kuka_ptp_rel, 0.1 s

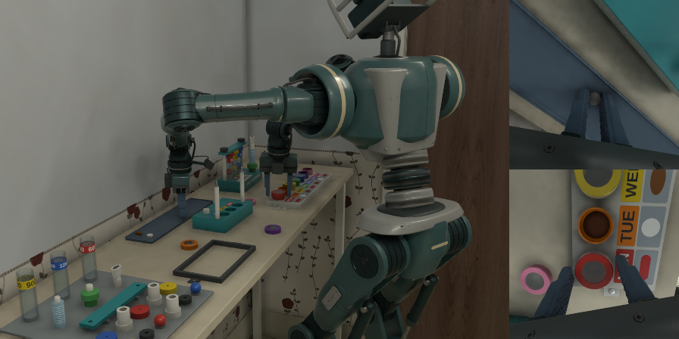R joints 98 -13 -118 91 -88 66 145, 347 104 39, 12 -8 -99, -68 -74 -2, 54. L joints 93 71 -118 100 -93 65 -88, 417 399 19, 0 0 -100, -88 47 0, 15. Torso joints 381. Base. Camera -983 1131 557, 79 -56 -26, -58 -81 -1

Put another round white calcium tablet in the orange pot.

R: PTP_REL {A1 0.43, A2 0.18, A3 0.40, A4 0.30, A5 0.31, A6 0.30, A7 -0.04}
L: GRIP(12.4)
